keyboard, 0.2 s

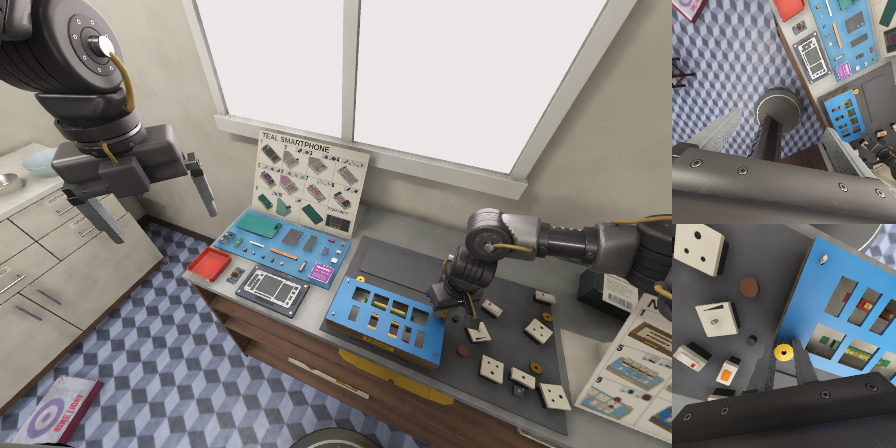R 275 659 312, 0 100 0, -98 0 -20, 24. L -239 269 265, 0 100 0, 90 0 43, 110. Base. Camera 1536, 0 72 69, 100 0 0

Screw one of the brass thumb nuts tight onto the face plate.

R> e8 z15
